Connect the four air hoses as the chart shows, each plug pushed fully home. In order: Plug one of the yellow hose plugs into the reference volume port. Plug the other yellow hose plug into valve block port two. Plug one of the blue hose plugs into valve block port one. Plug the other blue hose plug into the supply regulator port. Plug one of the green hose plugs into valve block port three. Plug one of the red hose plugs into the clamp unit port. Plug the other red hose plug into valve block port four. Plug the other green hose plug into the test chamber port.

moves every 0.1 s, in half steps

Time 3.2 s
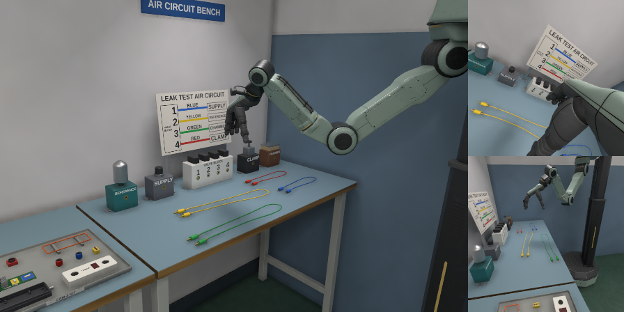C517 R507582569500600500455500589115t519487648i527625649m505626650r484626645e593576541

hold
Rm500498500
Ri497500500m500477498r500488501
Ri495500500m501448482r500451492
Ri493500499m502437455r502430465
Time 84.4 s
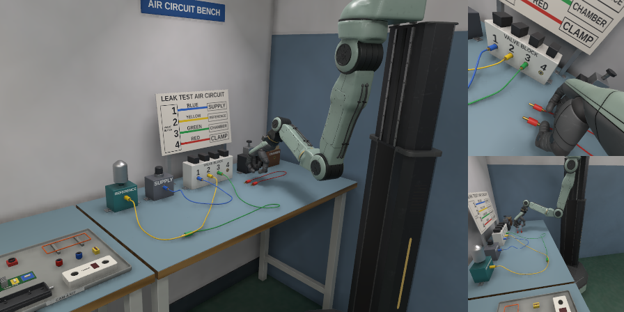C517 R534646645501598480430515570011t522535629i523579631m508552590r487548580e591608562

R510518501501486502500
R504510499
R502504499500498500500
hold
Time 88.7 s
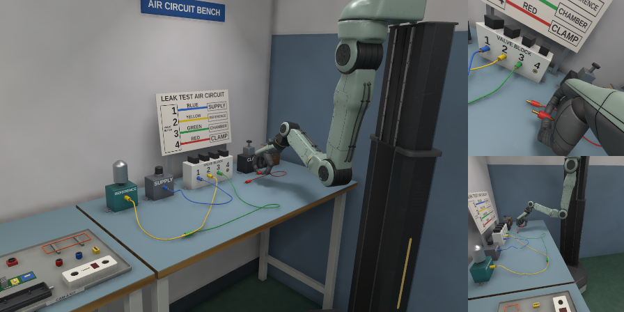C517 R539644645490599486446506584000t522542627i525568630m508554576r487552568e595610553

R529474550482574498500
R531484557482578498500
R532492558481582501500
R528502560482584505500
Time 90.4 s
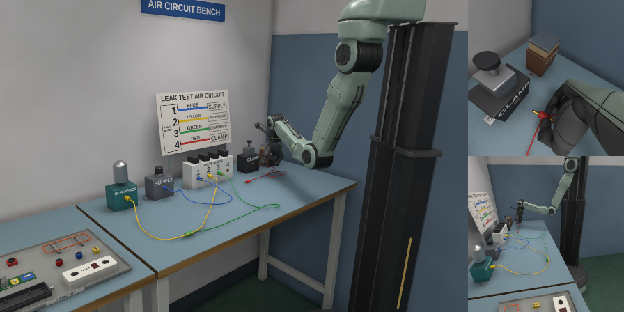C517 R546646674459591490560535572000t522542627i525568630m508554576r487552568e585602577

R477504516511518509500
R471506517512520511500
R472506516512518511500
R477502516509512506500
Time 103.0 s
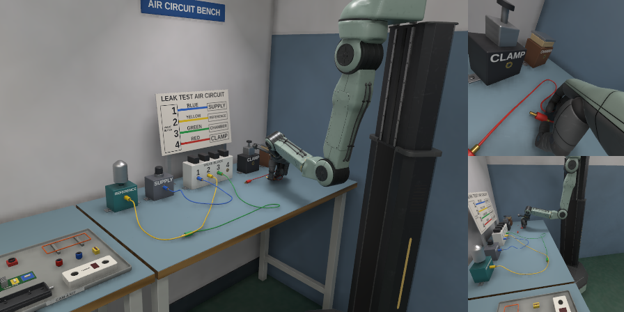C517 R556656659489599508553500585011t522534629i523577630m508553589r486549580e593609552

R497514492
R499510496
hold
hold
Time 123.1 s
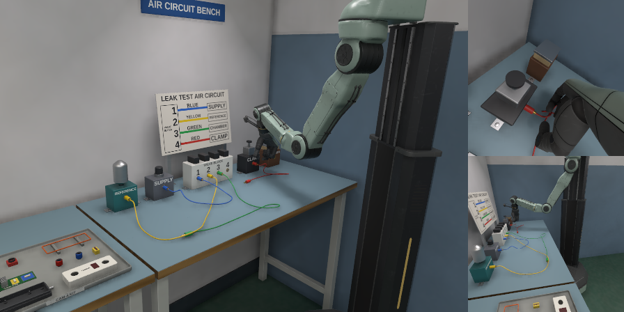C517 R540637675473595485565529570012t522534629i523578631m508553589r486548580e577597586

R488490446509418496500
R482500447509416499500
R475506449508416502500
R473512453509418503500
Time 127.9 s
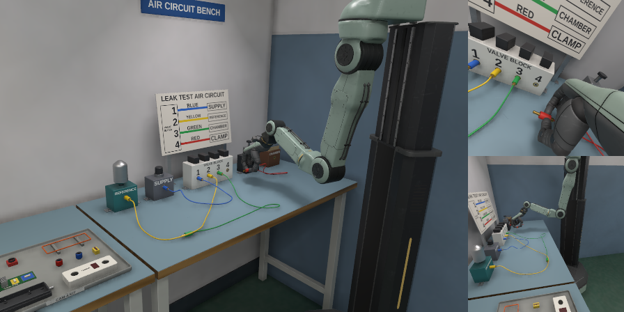C517 R524643646488599488454505589000t521542627i525567630m508554576r486552567e591609557

R493480483490560499500
R492488484491562501500
R490492485491562504500
R488498486491562504500
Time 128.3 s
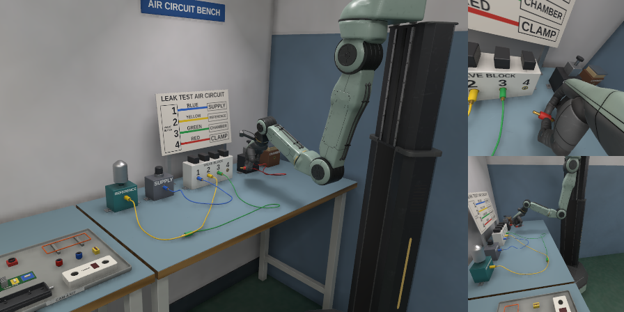C517 R522640642480597489500512599000t521542627i525567630m508554576r486552567e589609555

R487502487491564504500
R483506490492566506500
R481510493492566506500
R477518501493564507500
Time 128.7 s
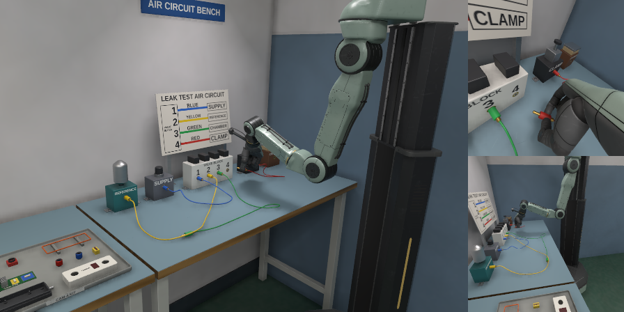C517 R518642641471596495547519586000t521542627i525567630m508554576r486552567e583608557

R476522507496556508500
R476522511496534505500
R483516514
R493508507500502500500
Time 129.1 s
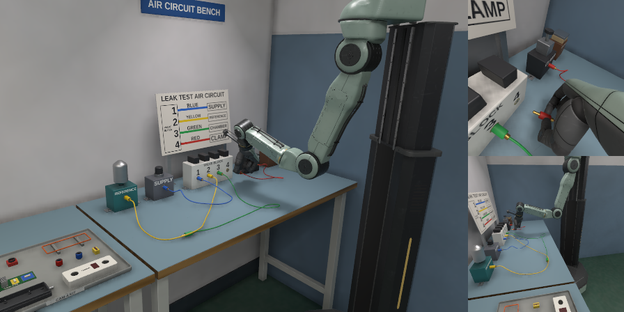C517 R513646643468595500564522574000t521542627i525567630m508554576r486552567e577606561

hold
hold
hold
hold
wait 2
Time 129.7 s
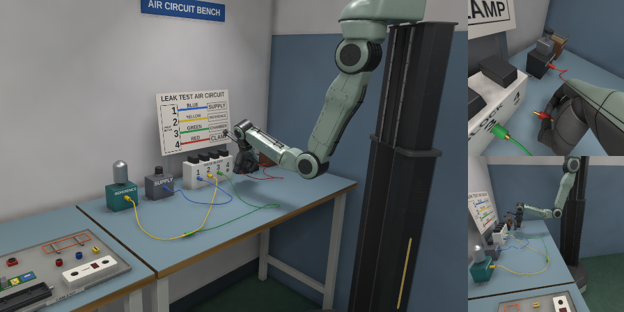C517 R513646643468595500564522574000t521542627i525567630m508554576r486552567e577605561

R487504509494512494500
R473506521489524488500
R466506525488528486500
R470508523489526488500
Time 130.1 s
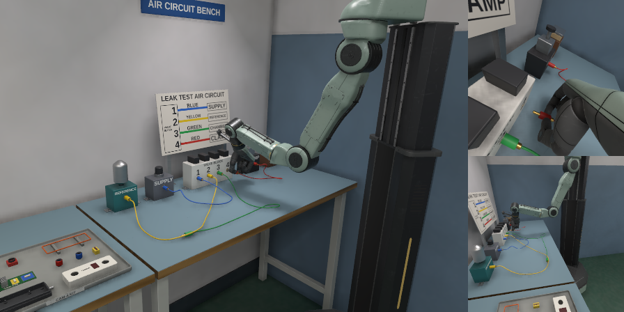C517 R509648647474597498575521562000t521542627i525567630m508554576r486552567e567600569

R479502519494516492500
R486498514498504497500
R491498511
R492498510
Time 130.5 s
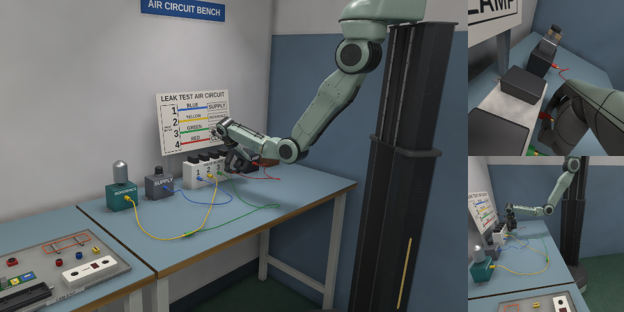C517 R505648650478597497580520556000t521542627i525567630m508554576r486552567e560596575

R491500508
R491500508
R494498506
hold
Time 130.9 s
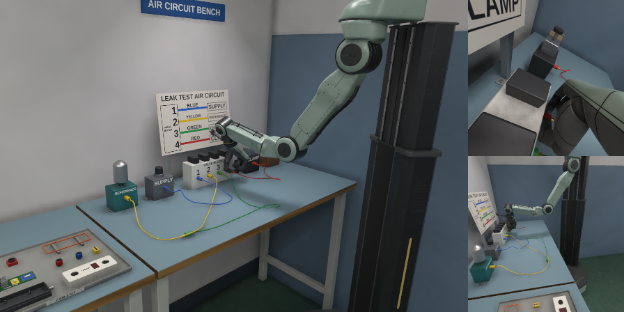C517 R504648651477597497580520556000t521542627i525567630m508554576r486552567e559595576

R495500503
hold
hold
R488498508t508528483i507473479
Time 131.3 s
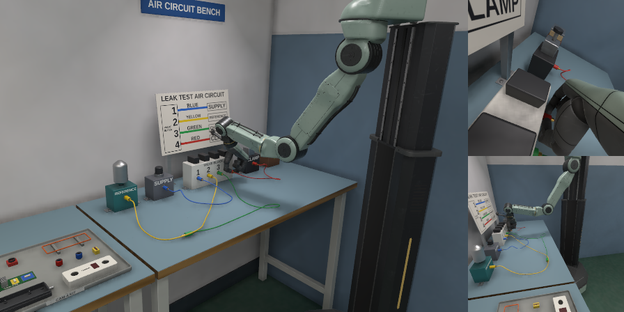C517 R504648652477597497580520556000t521542627i525567630m508554576r486552567e559595576

R483498511
R480498513
R477496513
R472494516t506528483i507473480
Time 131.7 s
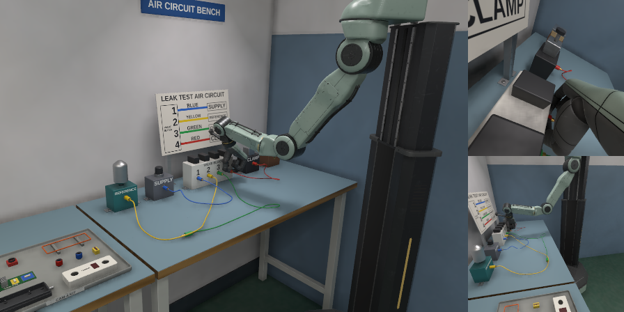C517 R503648653478597497580520556000t521542627i525568630m508554576r486552567e557593578

R469494518
hold
R476496511
hold
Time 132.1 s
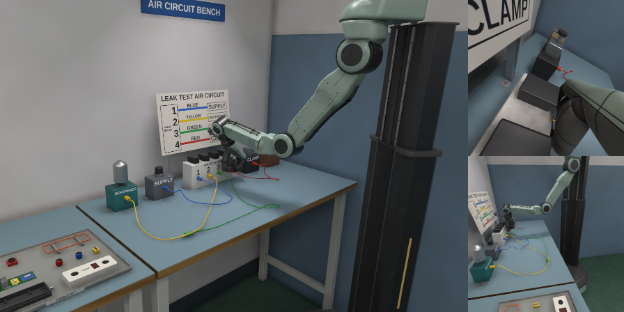C517 R501648654478597497581520555000t518543627i524568630m508554576r486552567e556592579

hold
R475494512
R474494515
R478496514
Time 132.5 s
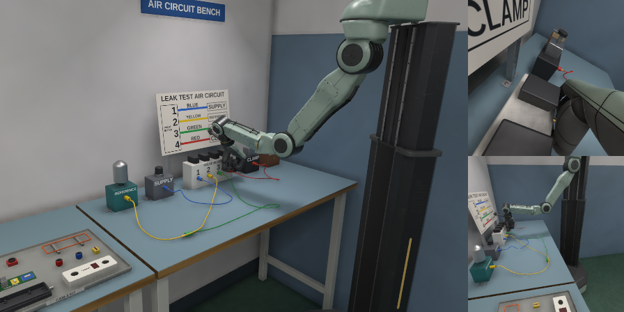C517 R501648654478597497581520555000t517544627i524569631m508554576r486552567e555591579

R485498510
R494500506
R499502503
R501502502
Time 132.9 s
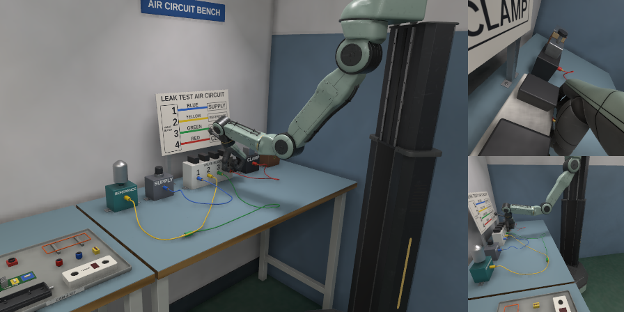C517 R501648654477597498580520556000t518544627i524568631m508554576r486552567e557592578

hold
hold
Rt506521488i505478486
R500502500t502507497i502492496
R502502499t500499500i500499500
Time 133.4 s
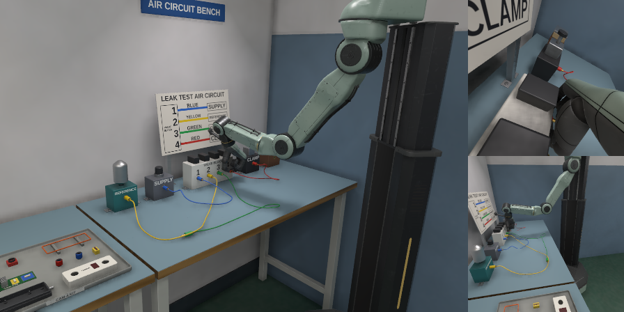C517 R501648654477597498580520556000t518543627i525568631m508554576r486552567e557593578

Ri500501500
R502502496
R504500495t501500500i500501500
R507492496t500498499i499502499
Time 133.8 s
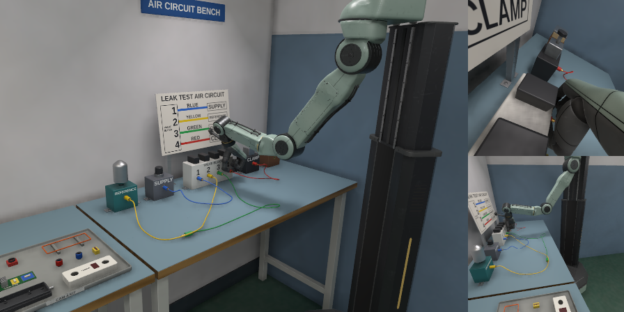C517 R502648654477597497580520557003t518540628i524570631m508554576r486552567e557593578

R512482492t502494501i499508499m500499504r500498503
R519464478501498502500t503492501i499509499m500498508r500497507
R524450460503494501500t503495501i499506500m500498509r500497508
R516450431504484499500t502499500m500500507r500499507
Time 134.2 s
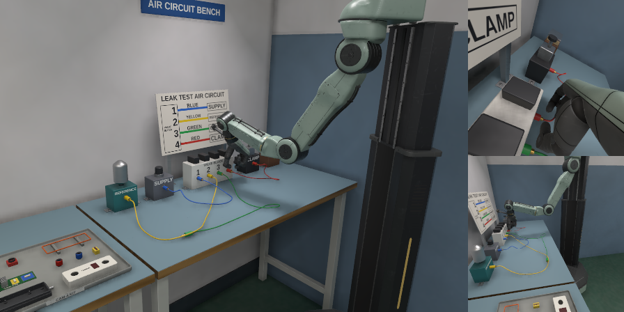C517 R506640649477597498579520558013t521533628i523579630m508552583r486549574e561596574

R504454408506474501500t501501500m500500506r500500505
R491466393506468501500r500500504
R479480386504464499500
R471490385503466501500
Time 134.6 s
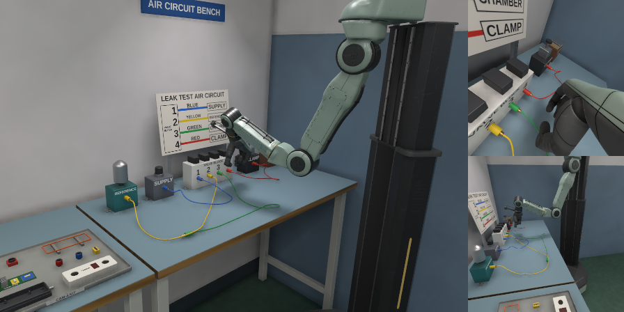C517 R504633627477597497563517576012t522534628i523579630m508552589r486548579e569604560

R464498382501468502500
R461504381501468502500
R460508383500470500500
R459510385500472500500
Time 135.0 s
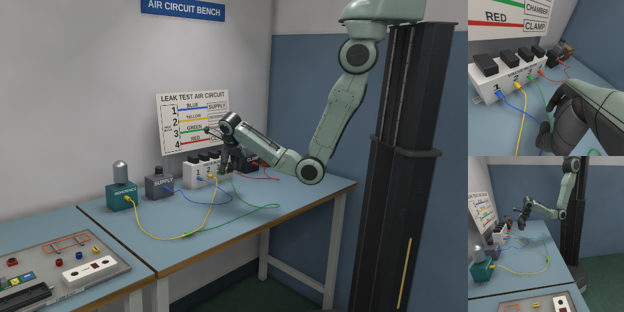C517 R496633601477597494544515589012t522534628i523579630m508552589r486548580e574607549

R456512385500474500500
R456514385498474501500
R456516385497474499500
R455516386497474499500
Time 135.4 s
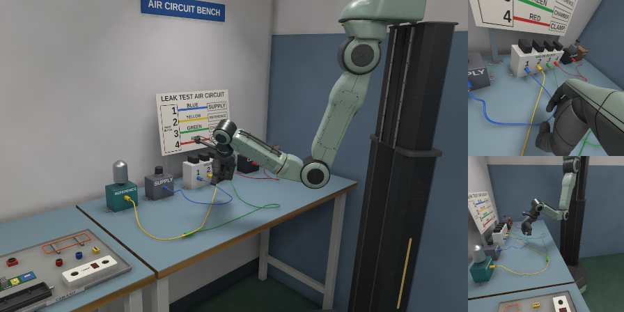C517 R487636576479597491526515595012t522534628i523579630m508552589r486548580e575607543

R454516384497474499500
R455516386499476498500
R453516387499476498500
R452518385497474499500
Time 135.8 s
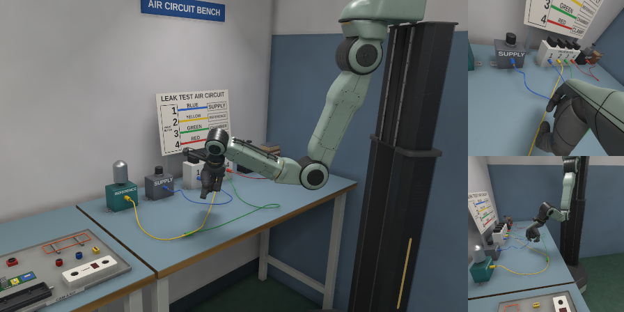C517 R477639551483598488509514599012t522534628i523579630m508552589r486548580e570606537

R454518384497474499500
R456518385499474498500
R455518386499474498500
R458520394499472498500
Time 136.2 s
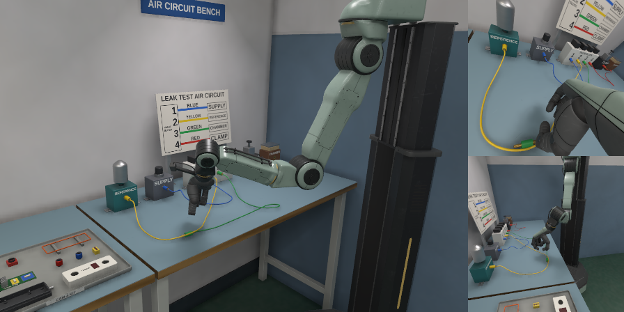C517 R468643526487598485490514598012t522534628i523579630m508552589r486548580e563603529

R465522408500474500500
R477520436500482500500
R487518463498490501500
R495512482
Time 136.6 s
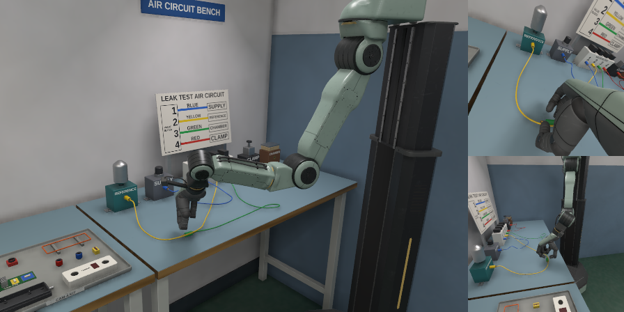C517 R462648511490598484476513596012t522534628i523579630m508552589r486548580e559600524

hold
hold
hold
hold
R483518497510500501500
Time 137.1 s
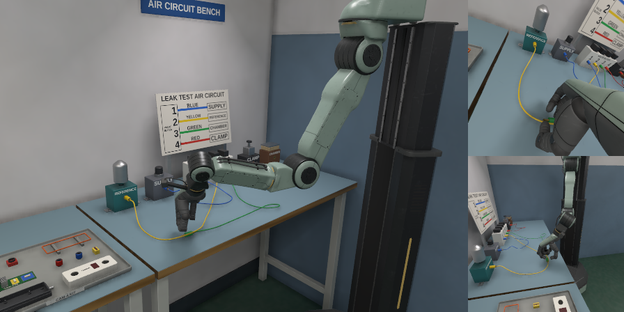C517 R462648511490598483476514596012t522534628i523579630m508552589r486548580e559600523

R471536493519500504500
R477540491519500504500
R491534494513500506500
R500524500507500503500
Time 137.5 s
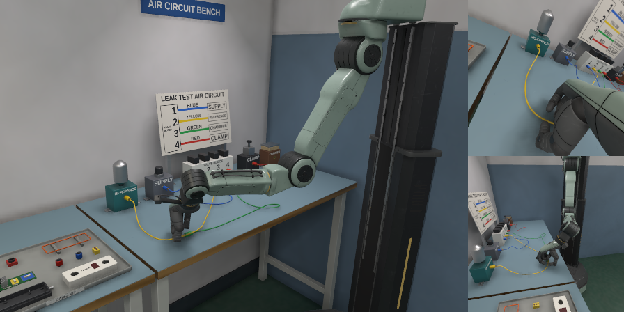C517 R457656510487599496476501597012t522534628i523579630m508552589r486548580e555597519

R503516501
R500508500
hold
Ri500499500
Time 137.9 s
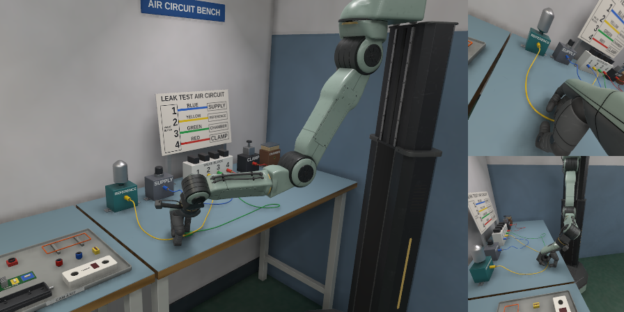C517 R458659510487599497476500597012t522534628i523579630m508552589r486548580e555597519

hold
Rt501501500
Rt501504500i501496500
hold
Ri500496500
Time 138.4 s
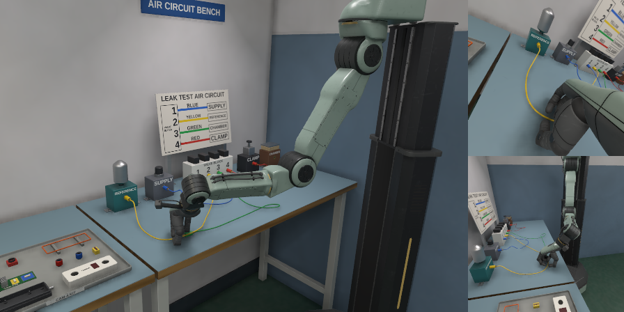C517 R458659510487599496476500597007t523538628i524575630m508552589r486548580e555597519

Rt500502500i500496500
Ri500496500
Rt499502500i500496500
Ri500496500
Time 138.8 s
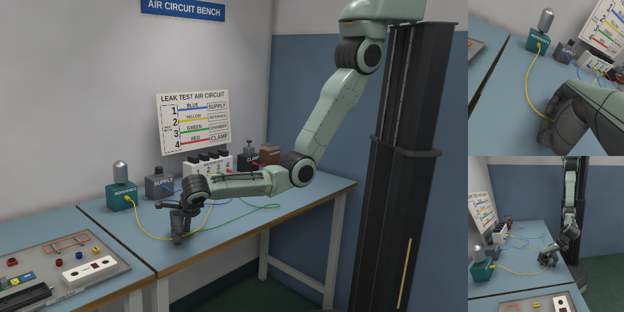C517 R458659510487599496476500597002t522540628i524571630m508552589r486548580e555597519

Rt500503500i501496500
Rt500503500i500496500
Rt500504500i500496500
Rt500504500i500496500
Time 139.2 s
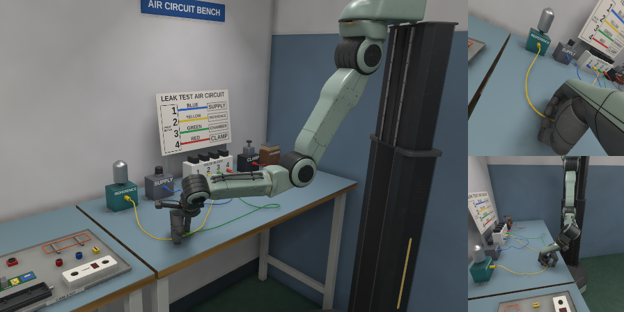C517 R458659510487599496476500597000t522543628i525566630m508552589r486548580e555597519

Rt500504500i500496500
Rt500504500i500496500
Rt500504500i501495499
Rt500505500i501495499
Rt500502499i500498499
Rt501505497i501495497m500500498r500500498
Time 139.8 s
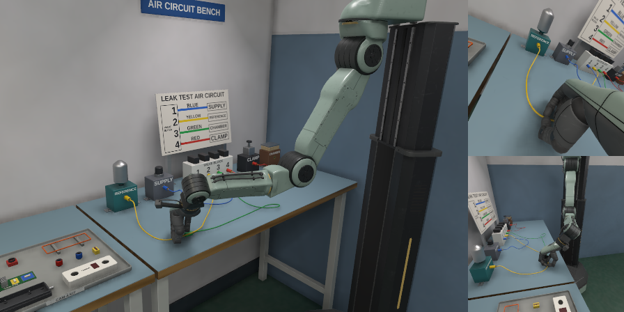C517 R458658510487599496476500597000t522545629i525563631m508552589r486548580e555597519

Rt501508495i501492495m500500496r500500496
hold
Rm500500496r500500496
Rt501508496m500500496r500500497
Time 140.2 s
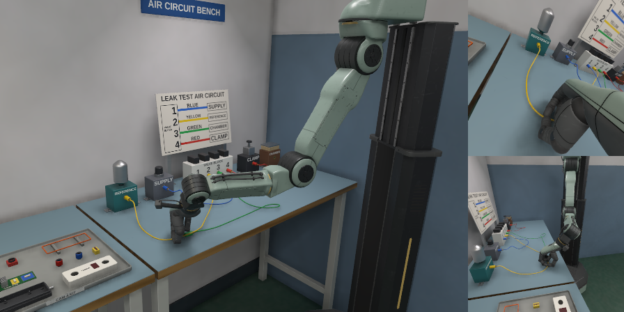C517 R458658510487599496476500597000t522546629i525562630m509552584r486548574e555597519

Rm500500496r500500497
Rm500500496r500501497
Rm500500496r500501497
Rm500500496r500501497
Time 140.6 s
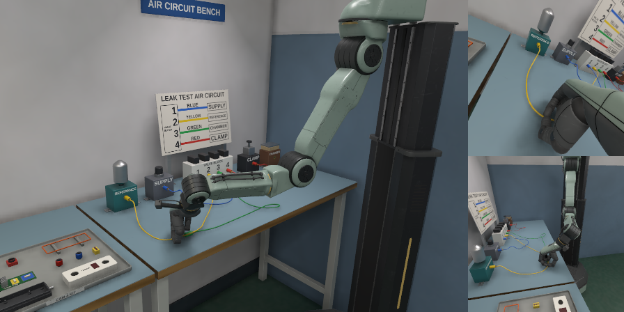C517 R458658510487599496476500597000t522546629i525562630m509552579r486549571e555597519

R498494501m500501497r500501497
R498486501
R500474500m500502499r500502498
R500464500t501507497i501494497
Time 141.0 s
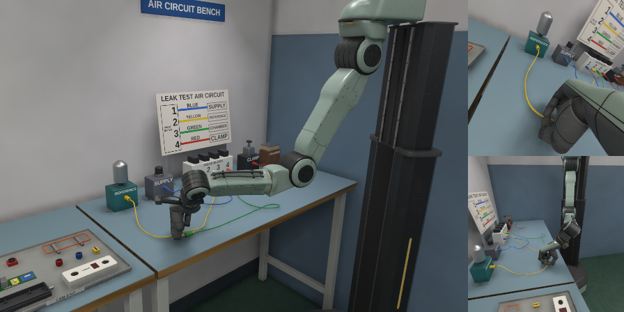C517 R458654510487599496476500597000t522546629i525562630m509554576r486551568e555597519

R500460500t501505498i501496498
R499462498t500504498i500497498m500500501r500500501
R499478498m500499502r500499502
Ri501497498
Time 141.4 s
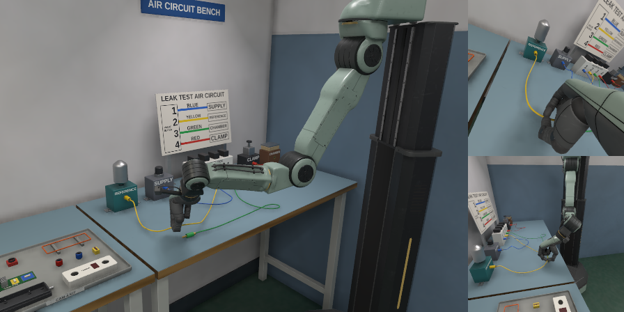C517 R458648510487599496476500597000t522546629i525563631m509554577r486551569e555597519

R500500500
Rm500500501r500500501
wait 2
R484500516501498502500
R466500535501494502500
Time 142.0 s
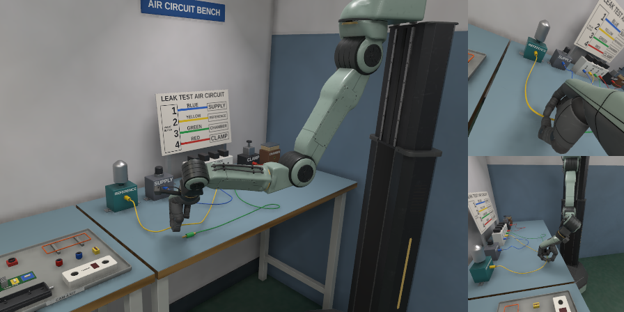C517 R456648511487599497475500597000t522546629i526563631m509554578r486551570e554597519

R442508558500486500500
R425518575499480498500i500496498
R424528573498480501500
R436534560499482503500t501505498i501495498m500500499r500500499
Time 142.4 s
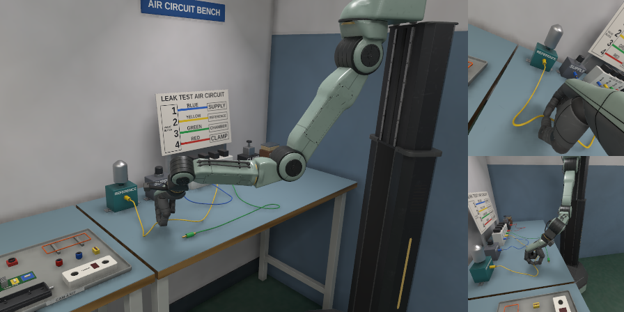C517 R442652525488599495463501593000t522546629i525563631m509554578r486551570e546594525

R462534537501488502500t501506497i501494497
R484526516501494502500t501507497m500500498r500501498
R495516503i501493496
Ri501494497
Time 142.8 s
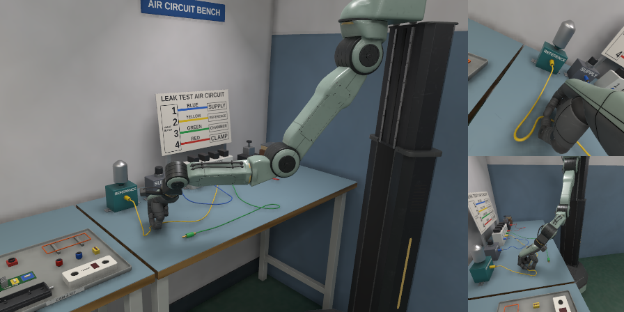C517 R436658530488599494457500591000t522546629i525562631m509554577r486552568e543592527

Rt501504498i501496498
Rm500500501r500499501
hold
Rt500504498m500500502
Ri500497498r500500501
Rt500500499i499502499m499499504r500499504
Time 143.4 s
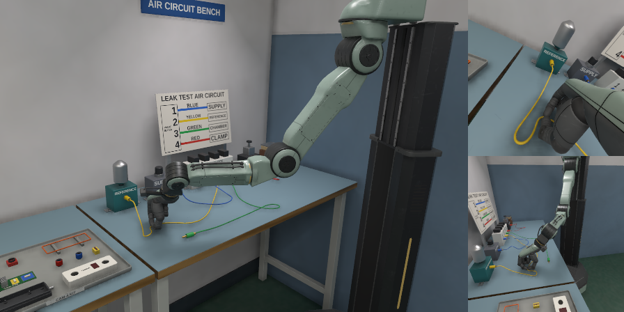C517 R436658530488599494458500591000t522546629i525563631m509553578r486551569e543592527

Rt500493500i499510500m499499508r500499506
Rt500489501i498514500m500500505r500499507
Rt500490501i498512500m500500503r500499506
Rt500494500i499507500m500500503r500499505
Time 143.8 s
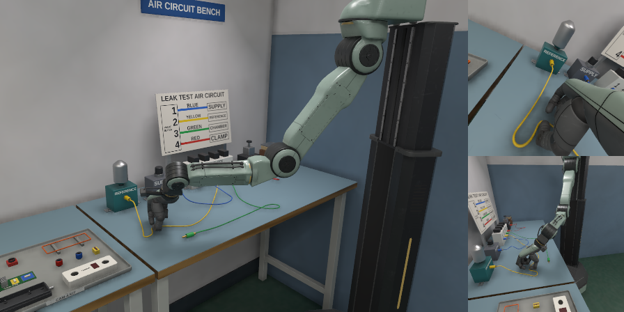C517 R436658530488599494458500591010t522535629i523577631m508553585r486549578e543592527

Rt500498499m500500505
hold
hold
hold
R500498500
